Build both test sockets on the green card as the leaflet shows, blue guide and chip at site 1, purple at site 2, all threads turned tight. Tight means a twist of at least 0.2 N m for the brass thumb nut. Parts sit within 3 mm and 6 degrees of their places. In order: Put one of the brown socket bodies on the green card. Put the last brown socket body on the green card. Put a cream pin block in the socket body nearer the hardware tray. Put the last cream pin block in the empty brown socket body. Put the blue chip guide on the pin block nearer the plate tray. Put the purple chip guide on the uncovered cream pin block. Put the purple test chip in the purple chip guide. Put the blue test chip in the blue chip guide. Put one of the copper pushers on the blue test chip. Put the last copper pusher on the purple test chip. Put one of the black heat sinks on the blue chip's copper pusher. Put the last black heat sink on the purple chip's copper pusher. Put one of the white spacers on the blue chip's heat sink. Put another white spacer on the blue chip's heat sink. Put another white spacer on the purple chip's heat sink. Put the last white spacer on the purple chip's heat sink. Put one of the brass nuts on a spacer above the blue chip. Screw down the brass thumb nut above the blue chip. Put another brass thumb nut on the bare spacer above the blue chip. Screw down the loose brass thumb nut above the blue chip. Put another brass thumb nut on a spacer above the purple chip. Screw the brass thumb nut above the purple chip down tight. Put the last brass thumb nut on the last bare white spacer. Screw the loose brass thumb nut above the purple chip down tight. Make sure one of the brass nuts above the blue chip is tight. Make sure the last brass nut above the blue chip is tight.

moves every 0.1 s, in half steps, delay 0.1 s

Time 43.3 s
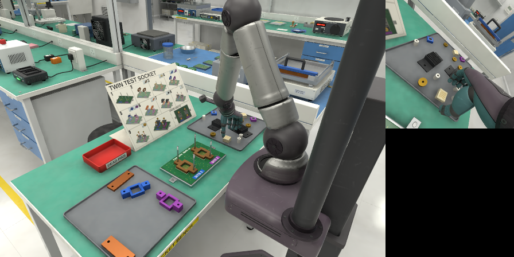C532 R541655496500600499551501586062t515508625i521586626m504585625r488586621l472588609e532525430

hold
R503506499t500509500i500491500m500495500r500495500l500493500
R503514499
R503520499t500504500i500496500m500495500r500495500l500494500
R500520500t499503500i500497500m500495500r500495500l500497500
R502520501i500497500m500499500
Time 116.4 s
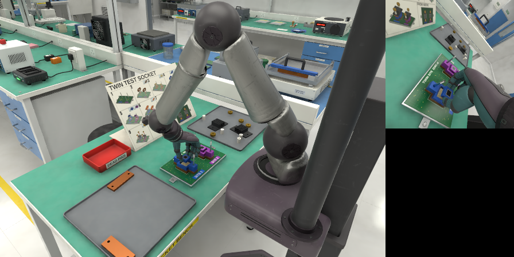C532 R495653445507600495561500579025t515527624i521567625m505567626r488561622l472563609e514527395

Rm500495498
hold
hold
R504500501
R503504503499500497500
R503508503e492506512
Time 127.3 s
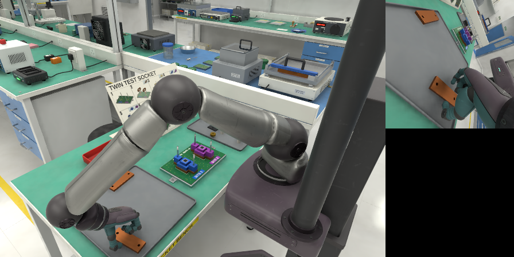C532 R456666366526595484551500586031t516514612i516578610m506544574r490540566l479539560e493556367

R503520499t500502499i500497497m500500501r500501500l500500499
R502520501t500497497i499505500r500500501l500500501
hold
R504508501t501498498
Re495506507
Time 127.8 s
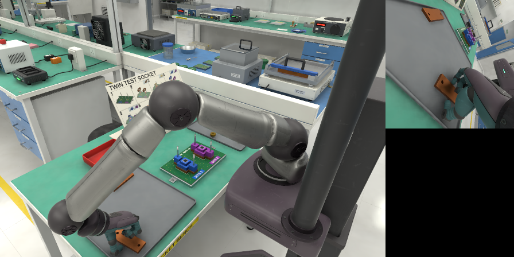C532 R456670365527595485549500587028t515517607i516576607m506544574r490540566l478539559e492559366

hold
Ri499502501
Rt501499500i499503501
hold
Rt502511499i501489501
Rt502512500
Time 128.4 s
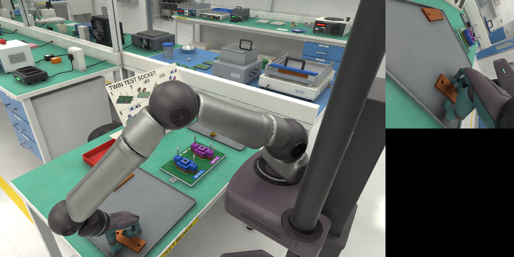C532 R456670365527595485549500587028t515517607i516576607m506544574r490540566l478539559e492559367

hold
Rt500499500i500500499
Rt500505497i501494497m500500497r500500498l501500498
Rt501511496i502489495r500500497
Rt501512496i502487495m500500497l501500497
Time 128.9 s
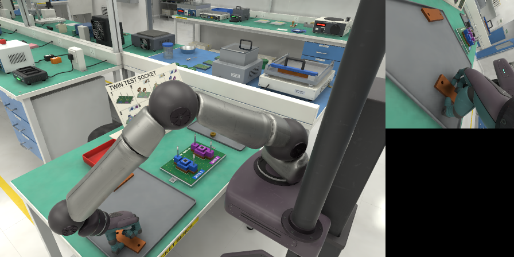C532 R456671366527595485549500587019t516523606i517571606m506544573r490540566l479539559e492559367

Rt502515495i503485495m500500497r500500497
Rm500500497r500500497l501500497
Rm500500497
Ri502485495m500500497r500500497l500500498
Rm500500497l500500498
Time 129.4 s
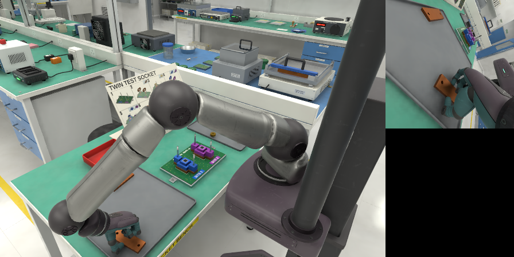C532 R456671366527595485549500587018t517524606i518570606m506544568r490540561l479539555e492559367

R502500501
R502488501m500500497r500501498l500501498
R502468501
R505440504t501513495i502487495m500501498r500501498
R509416512t501514495i502486494r500501499l500501499
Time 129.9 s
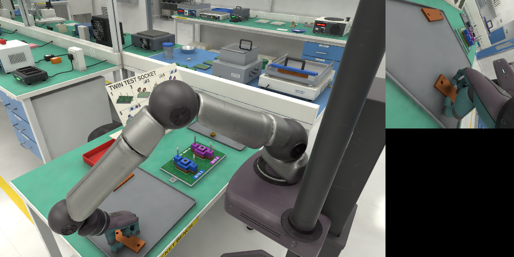C532 R456670366527595485549500587018t517524607i517570607m506544564r490540558l479540552e492558367

R524414540500504500500t501515494i502485494m500501499
R538424573500506500500r499501499l500501499
R552442599500508500500r499501499
R558452612502506501500
R561460615502506501500
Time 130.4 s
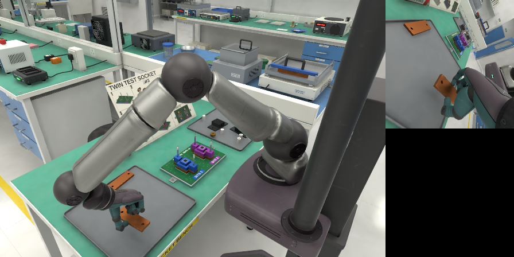C532 R461655375526595484551500586019t518523607i517570608m506545563r490542556l478541551e499545372

R561462615502506501500
R561462615502506501500
R561462615500506500500
R563462616500508500500
R561462615
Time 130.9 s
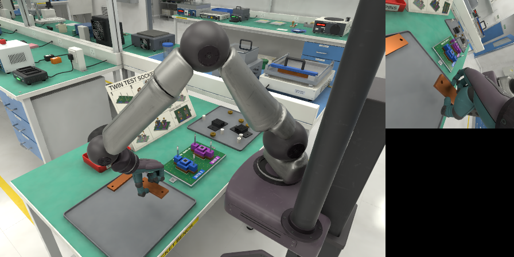C532 R473647399525595484555500584019t518523607i517570608m506545563r490542556l478541551e508533382

R563466616502508501500
R563472616502506501500e536468547
R562484618502506501500
R562496618502506501500
R558508612502506501500
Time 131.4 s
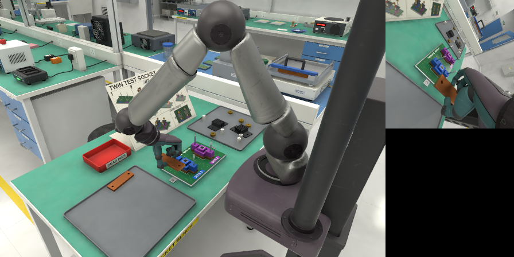C532 R486641425524596482559500581019t518523607i517570608m506545563r490542556l478541551e517525393

R556516600502506501500
R545516584
R537514564502504501500
R522506540
hold
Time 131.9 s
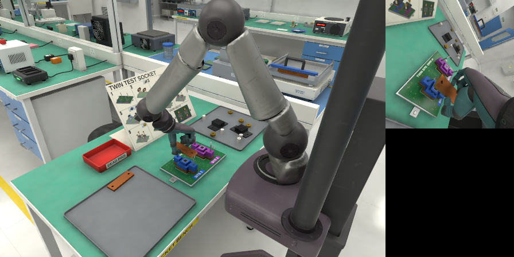C532 R495644442523596482562500579019t518523607i517570608m506545563r490542556l478541551e516525399

hold
hold
hold
R502500501500498500500t500515494i503485493r500501500
R502504501500496500500
R502508501500494500500
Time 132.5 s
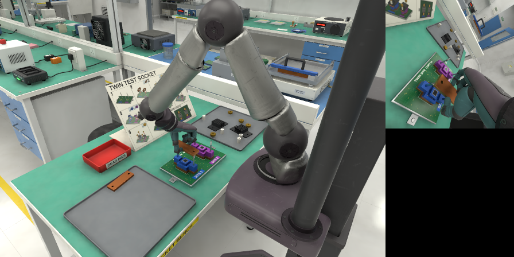C532 R496645444523596483562500578019t518523607i517570608m506545563r490542556l478541551e516526399

R502510501
R502510501
R502510501
R502510501
R502510501
